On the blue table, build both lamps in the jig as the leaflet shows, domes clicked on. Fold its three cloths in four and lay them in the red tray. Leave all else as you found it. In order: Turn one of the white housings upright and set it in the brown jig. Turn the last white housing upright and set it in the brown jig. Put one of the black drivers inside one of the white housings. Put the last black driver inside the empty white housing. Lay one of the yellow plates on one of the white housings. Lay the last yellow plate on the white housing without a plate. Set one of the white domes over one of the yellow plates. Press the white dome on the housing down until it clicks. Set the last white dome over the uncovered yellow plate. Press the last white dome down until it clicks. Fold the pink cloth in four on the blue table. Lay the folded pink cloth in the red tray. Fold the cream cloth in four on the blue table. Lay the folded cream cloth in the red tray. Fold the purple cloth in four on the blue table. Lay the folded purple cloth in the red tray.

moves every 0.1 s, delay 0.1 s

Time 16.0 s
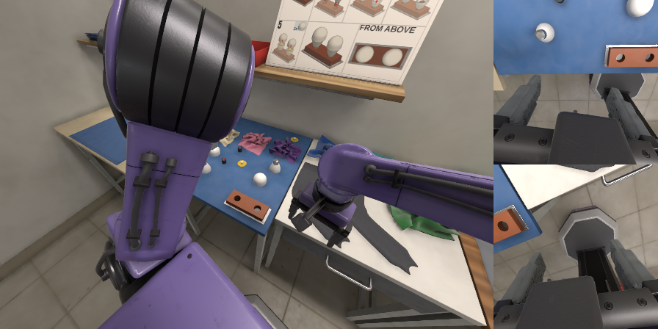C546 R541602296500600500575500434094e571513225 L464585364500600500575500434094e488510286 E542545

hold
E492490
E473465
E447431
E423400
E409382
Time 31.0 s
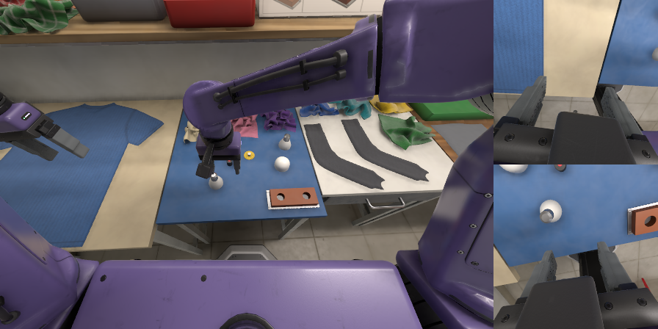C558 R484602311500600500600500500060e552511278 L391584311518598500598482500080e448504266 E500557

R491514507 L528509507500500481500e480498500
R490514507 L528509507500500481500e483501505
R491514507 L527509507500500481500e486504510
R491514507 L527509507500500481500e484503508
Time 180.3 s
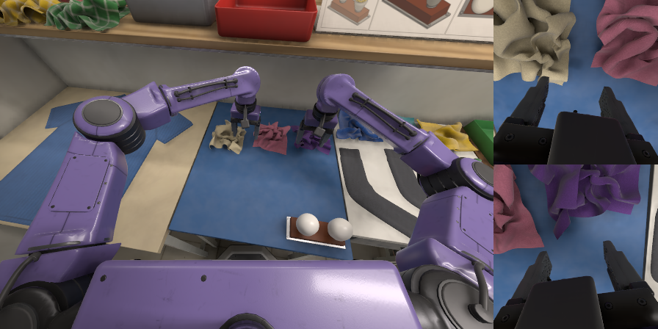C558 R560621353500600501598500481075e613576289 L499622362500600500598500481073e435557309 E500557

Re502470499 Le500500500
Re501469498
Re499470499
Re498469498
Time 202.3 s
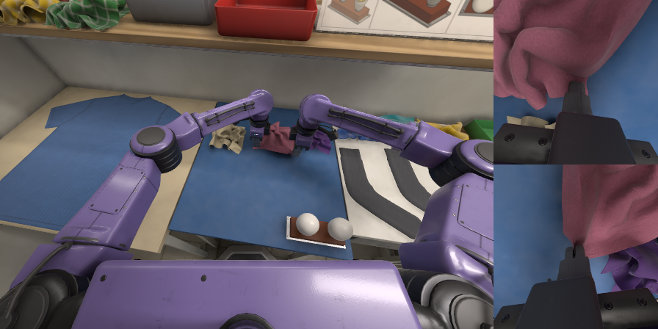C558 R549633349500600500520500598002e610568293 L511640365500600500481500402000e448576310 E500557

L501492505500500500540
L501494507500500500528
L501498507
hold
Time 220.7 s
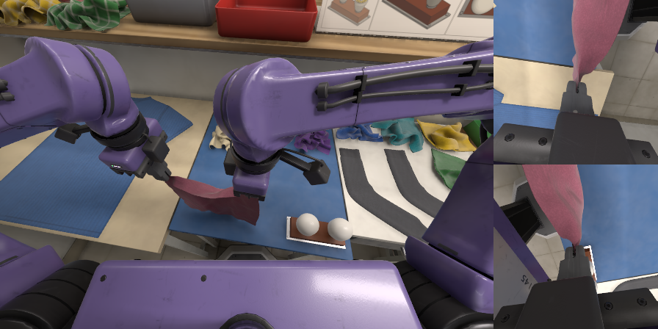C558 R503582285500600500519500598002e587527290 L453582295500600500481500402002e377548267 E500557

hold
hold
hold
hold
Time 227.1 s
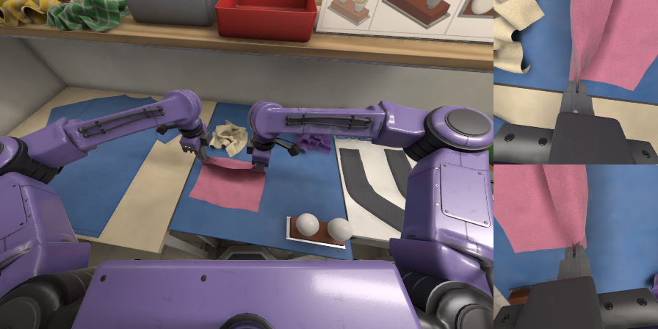C558 R512623323500600500519500598002e592557303 L459623335500600500481500402002e388565290 E500557

R494509473 L494509475
R495510473 L495510476
R495512474e498505502 L495512477
R496514476 L496515479
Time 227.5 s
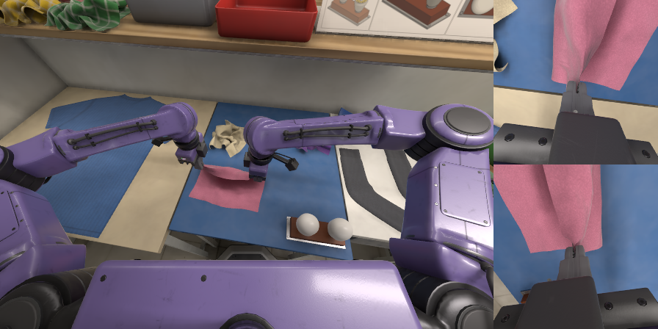C558 R510626315501600500519499598002e592557303 L458626327500600500481500402002e385566286 E500557

R496517478 L496518481e490512490
R496519479 L496520482
R496520480 L496520483
R496520482 L496518484
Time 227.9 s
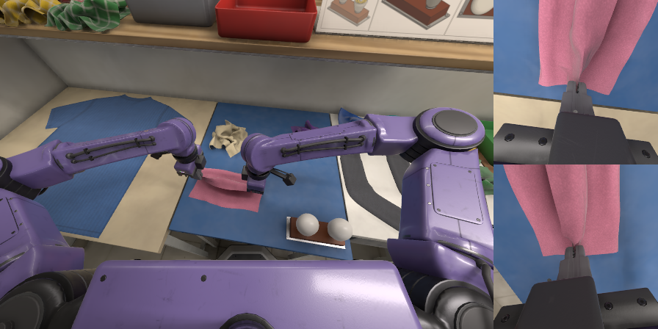C558 R508632307501600500519500598002e590559304 L456632320500600500481500402002e382570283 E500557

R497518485 L497517486
R498514489500500501500e498510502 L498513490
R499510492e499509501 L499510493
R500506496 L500505496
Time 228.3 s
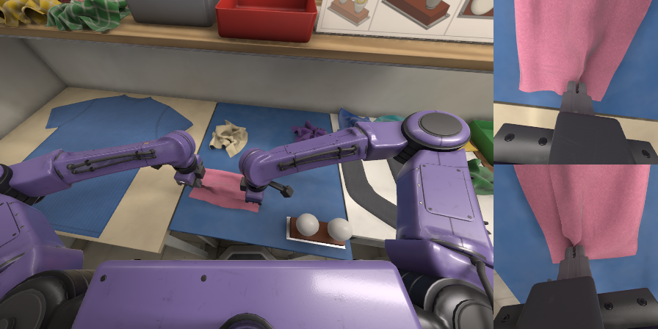C558 R507638302500600500519500598002e589562305 L455638316500600500481500402002e380572280 E500557

L500503498
hold
hold
hold
R499500498500500500512 L499500499500500500512
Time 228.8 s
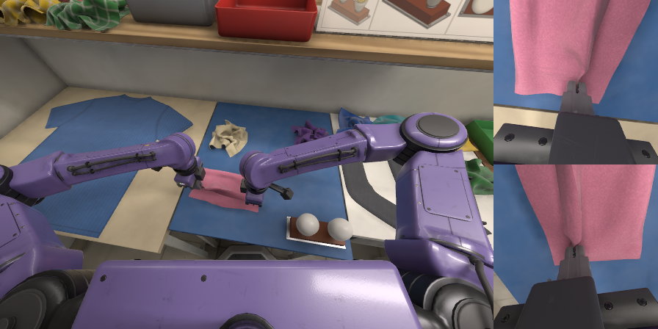C558 R507639301500600500519500598002e589563305 L455638315500600500481500402002e380572280 E500557

R499500497500500500524 L499500497500501500524
R499500496 L499500496
R499500496500500500514 L499499495500500500514
R499500496 L499499496
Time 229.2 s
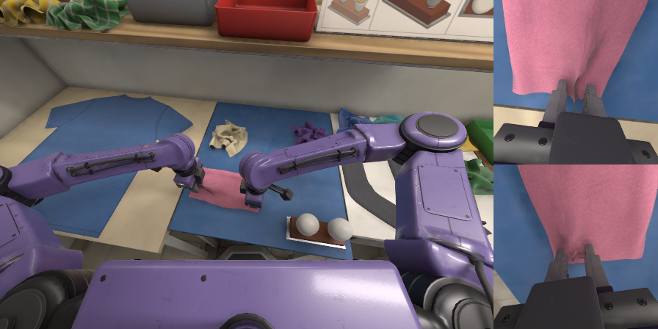C558 R507639301500600500519500598026e588563305 L455639314500600500480500402026e379572279 E500557

R499500496500500500512 L499500496500500500512
R499500496 L499500496
R500500495500500500510 L500500496500500500510
R500500495 L500500496
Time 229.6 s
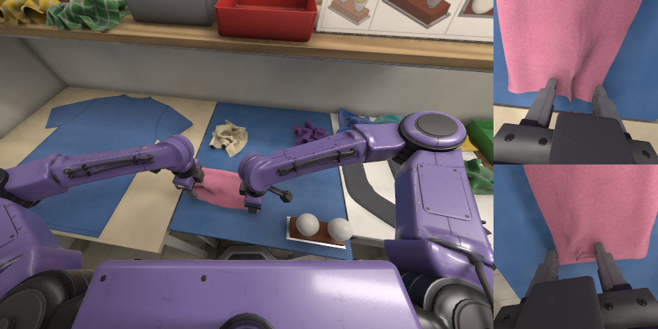C558 R507639299500600500519500598062e588562306 L455638313500600500481500402062e379572278 E500557

R500500496 L500500496
L499500497
hold
hold
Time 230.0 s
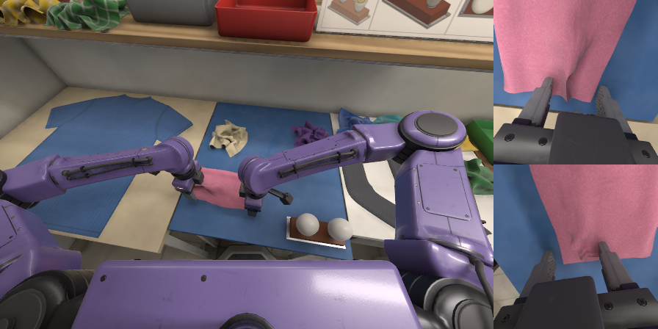C558 R507639298500600500519500598062e588562306 L454638312500600500481500402062e378572278 E500557

hold
R499494502500500499497 L501495503500500500497
R498490506 L502490506
R499490511500500500497 L503490512500500500497
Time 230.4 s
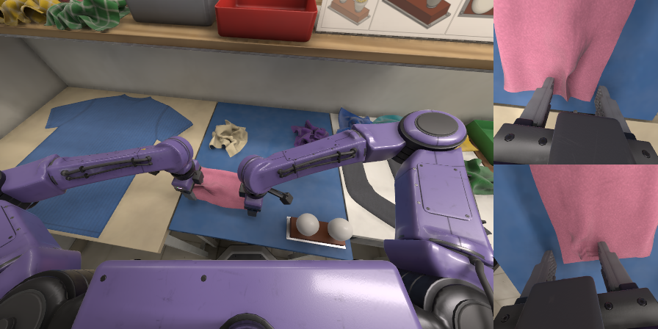C558 R506637299501600500519500598059e587561306 L455637312500600500481500402059e379572278 E500557

R500496515499500500497e504502499 L503496515
R501503512499500500497e503507500 L503503513500500500497
R500507507500500500497 L502508507
R500509502500500500497 L501510502500500499497
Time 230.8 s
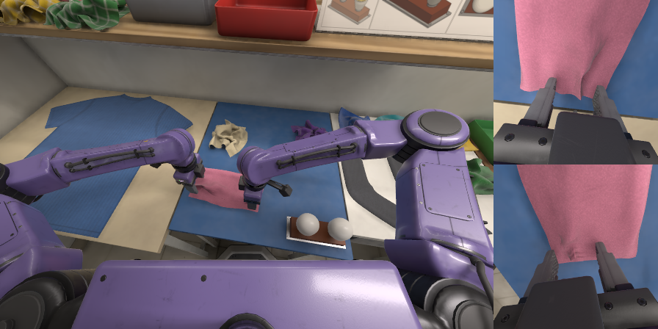C558 R506637303500600499519501598053e587562305 L455637316500600500481500402054e380571280 E500557

R500508500501500500497 L500509500
R500507500500500500497 L500507500500500500497
R500505500500500500497 L500505500
R500503500500500500497 L500503500500500500497
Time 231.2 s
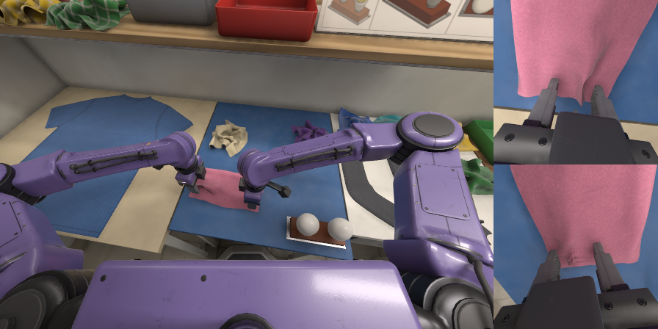C558 R506640303501600500519500598047e587563306 L456640317500600500481500402048e381572281 E500557

R500501500500500500497
R500501500500500500497 L500501499500500500497
R500501500500500500497
R500501500500500500497 L500501499500500500497
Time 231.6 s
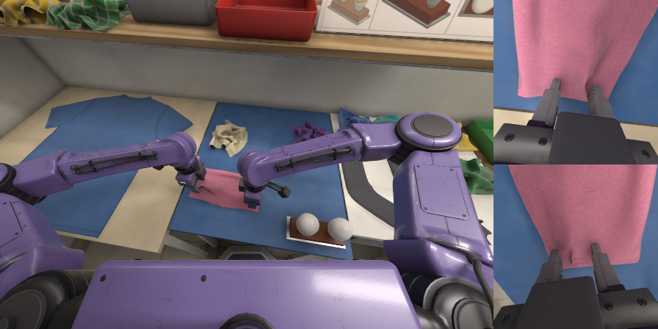C558 R506640303501600500519500598041e587563306 L455640317500600500481500402042e380572281 E500557

R500501500500500500497
R500501500500500500497 L500501500499500500497
R500501500500500500497 L500501500
R500501500500500500497 L500501500500500500497
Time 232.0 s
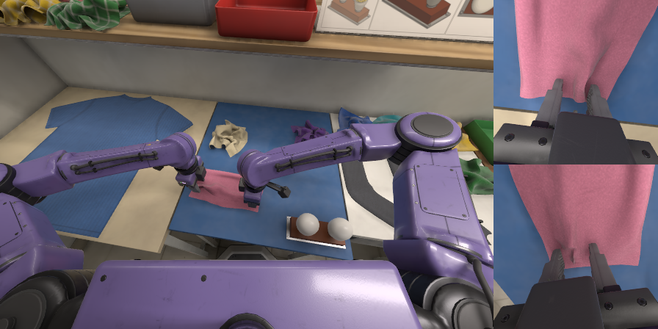C558 R506640303501600500519500598036e587563306 L456640317500600500481500402036e381572281 E500557

R500501500500500500497
R500501500500500500497 L500501499500500500497
R500501500500500500497
R501501500500500500497 L500501500499500500497
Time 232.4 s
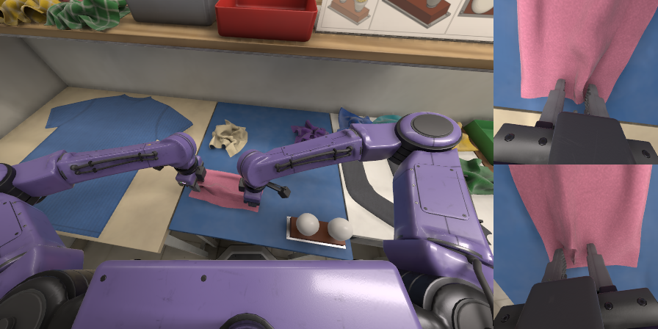C558 R506640303501600500519500598030e587563306 L456640317500600500481500402031e380572281 E500557

R501501500500500500497
hold
hold
R500501499499500500506 L500501499500500500509
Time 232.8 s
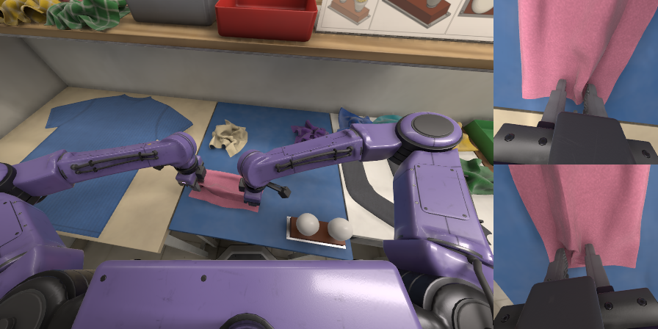C558 R506640303500600500519500598027e587563306 L456640317500600500481500402028e381572281 E500557

R500501498499500500511 L499501498500500500516
L499501497
R499501498500500500505 L499501497500500500507
R499501497
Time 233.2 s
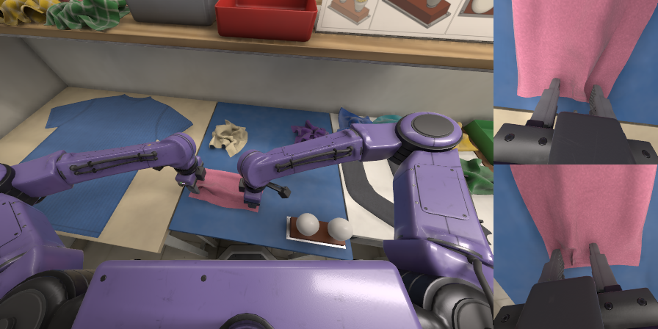C558 R506640302500600500519500598043e587563306 L455640316500600500481500402051e380572280 E500557

L500501498
R500501498
hold
hold
R500501498500500500504 L499501498499500500506
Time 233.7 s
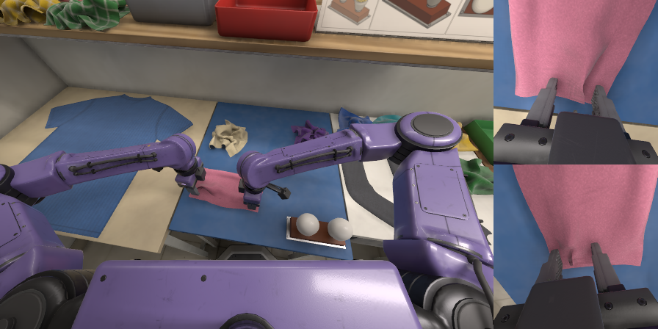C558 R506640302500600500519500598043e587563306 L455640316500600500481500402051e380572280 E500557

R500501497500500500508 L499501497499500500513
hold
R500501497500500500505 L500501498500500500507
L500501498
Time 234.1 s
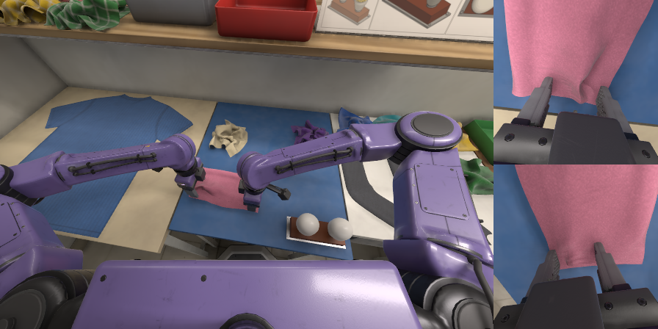C558 R506640301500600500519500598056e587563306 L455640315500600500481500402070e380572280 E500557

R500501498 L499501498
L499501498
hold
R500501499
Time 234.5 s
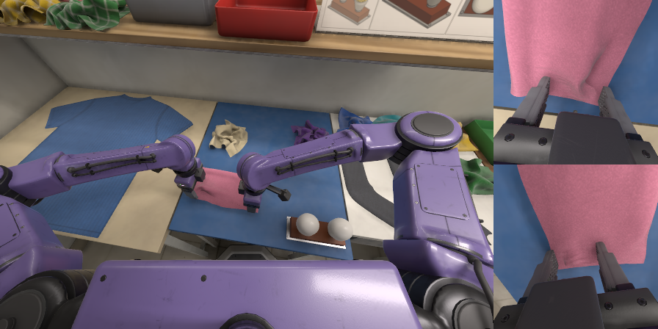C558 R506640301500600500519500598056e587563306 L455640315500600500481500402071e379572280 E500557

L500501499
hold
L500501499500501500500
L498501499500504500500
L497501500499507500500
R500499499 L497499500499507500500
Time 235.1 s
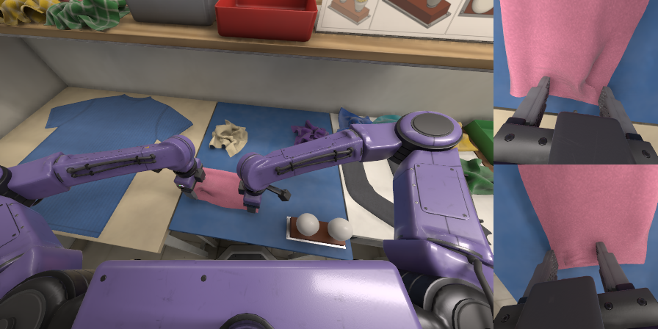C558 R506640301500600500519500598056e587563306 L455640314500600500477500403071e379572279 E500557

R500496499 L498496500
R500488500e501496499 L499489500e499499498
R500482500 L500483500
R500485500 L501485500
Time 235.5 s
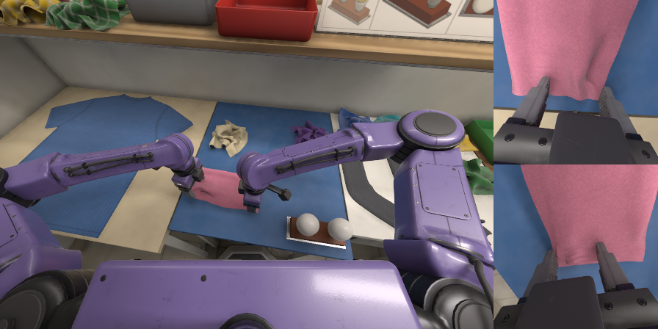C558 R506637301500600500519500598056e587562306 L454637314500600500474500404071e379572279 E500557

R500492499
L500498500
hold
hold
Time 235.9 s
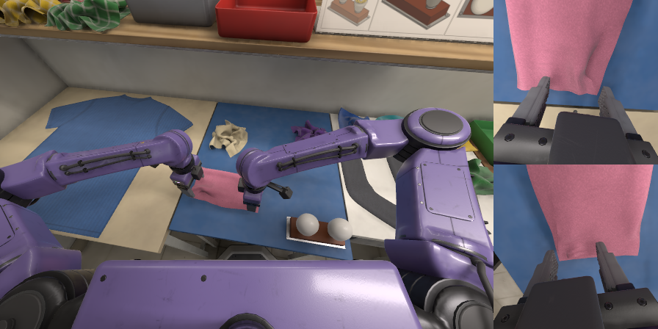C558 R506635300500600500519500598056e587561305 L454635314500600500474500404071e379571278 E500557

R504496502500500500497 L502499500500497500497
R509490504 L505499500500494500500
R517482507500500500497 L509498499500490500497
R523475509e525490486 L511497499500488500500
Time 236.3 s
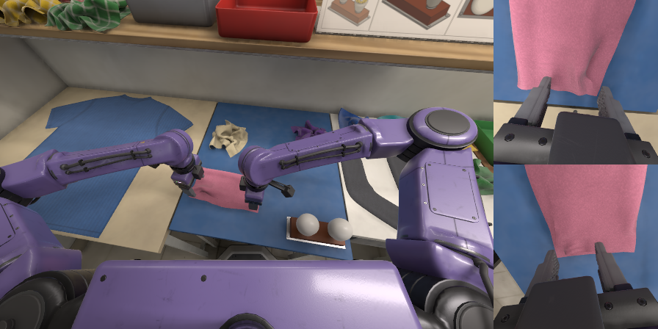C558 R509632301500600500519500598050e591559304 L456635314500600499479500402065e380571280 E500557

R529469511 L514496498500484500497
R533466512 L516496498500482500500
R537465514 L517496498500480500497
R539466515e535491472 L517496498500480500500
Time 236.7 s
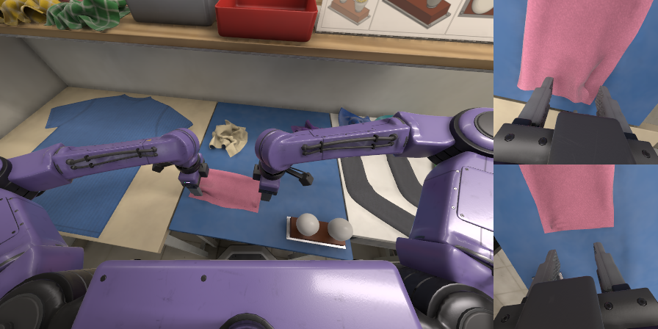C558 R518622305500600500519500598050e599555299 L460633314500600500497500400059e382569283 E500557

R541468514e535495470 L517496498500480500497
R542470512e533498469 L518496499500480500500
R545476508e532500466 L518497498500480500497
R547482504e532505464 L518496499500481500500
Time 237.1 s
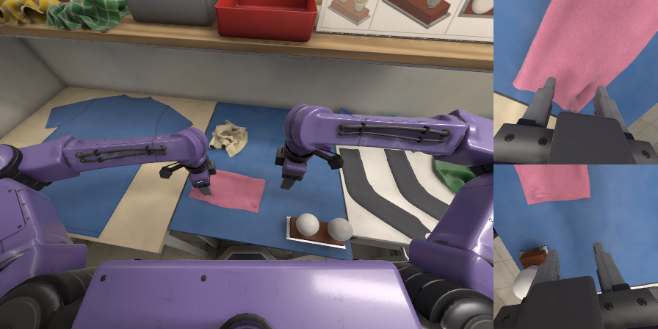C558 R534609310500600500519500598050e614553285 L467632313500600500525500403053e387566289 E500557

R547489500 L517496498500481500497e513496512
R543494497 L517496498500480500500
R534497497 L517496498500480500497
R525499497 L517496499500480500500
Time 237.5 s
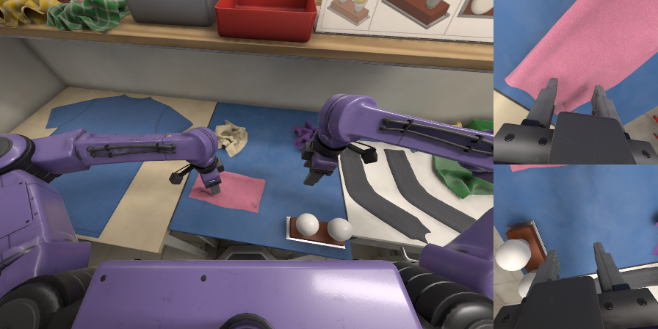C558 R549607310500600500519500598050e624556273 L473631313500600500547500412047e392564293 E500557

R514499498 L517496499500480500497
L517497498500480500500
L519497498500480499497e516493510
L520498497500481499500e517494510
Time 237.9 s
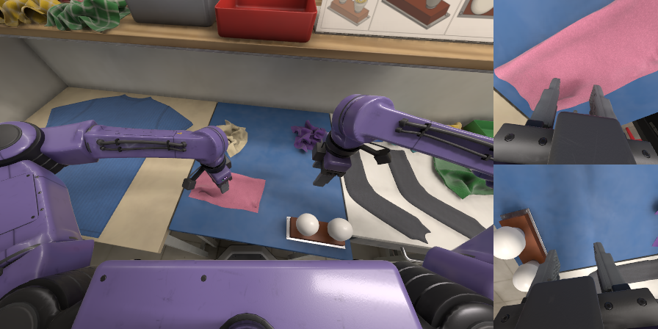C558 R553607309500600500519500598050e626557269 L479630312500600500567500426041e398560297 E500557

L522498498500480499500e520494511
L523499497500480500500e521492511
L524499497500480500500e523491511
L524500497500480500500e525493511
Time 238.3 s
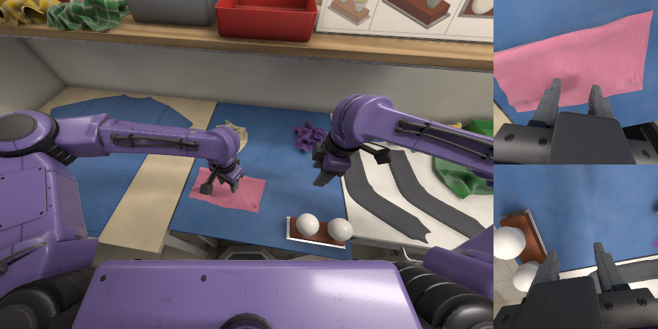C558 R553606309500600500519500598050e626557270 L487629311500600500583500445041e405557301 E500557

L524500497500481500500
R500500500 L524500497500481500500
L525501496500481500500
L525502496500481500500
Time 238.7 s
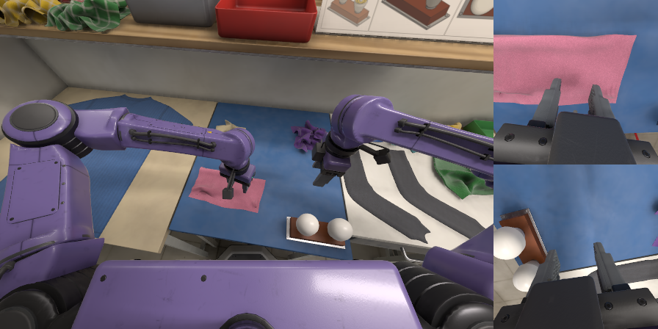C558 R553607309500600500519500598050e626557270 L496629310500600500594500466041e415554304 E500557

L525507496500485500500e527497507
L524512496501490501500e527503508
L521515496
L517513497501498501500
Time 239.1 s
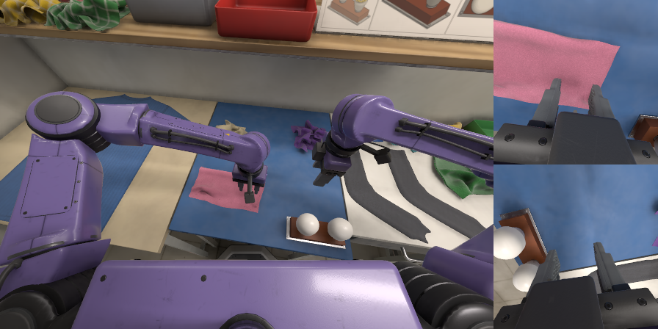C558 R553606309500600500519500598050e626557270 L503632309499600500598501480041e422553306 E500557

L510508498
L505504499500500500500
L501501500
hold
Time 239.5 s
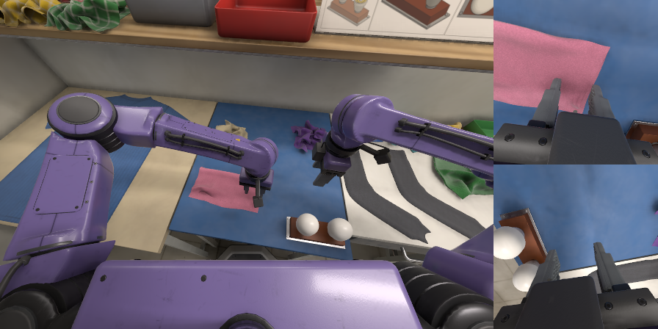C558 R553607309500600500519500598050e626557270 L507635308498600500598502481041e428555308 E500557

hold
L500505500
L500511499
L500514499
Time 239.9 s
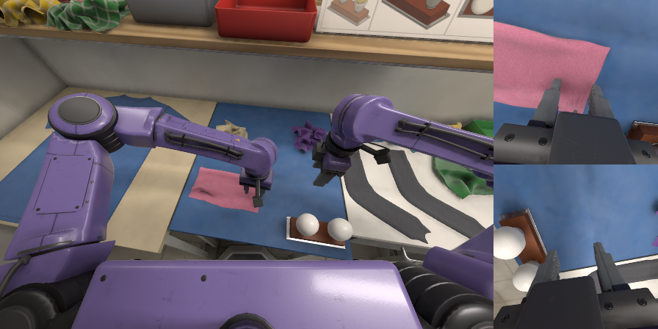C558 R553607309500600500519500598050e626557270 L507636309498600500598502481041e428556308 E500557

L499512500
L500508501
L500506500
L500504499e501506501
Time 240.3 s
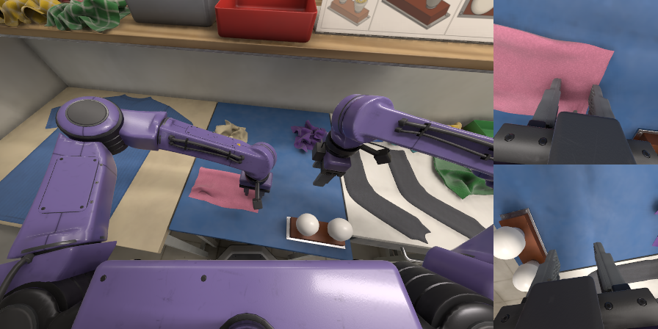C558 R553607309500600500519500598050e626557270 L507640309498600500598502481041e429557308 E500557

L500503499
L500503500500500500497
hold
L498503500500500501497
